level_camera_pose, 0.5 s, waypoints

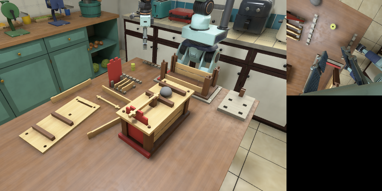R 13 426 1126, 0 100 0, -1 0 100, 48. Base. Camera 625, 0 60 80, 100 0 0
R503607531500600500499500600048 B500500500

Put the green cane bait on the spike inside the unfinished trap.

B518440527
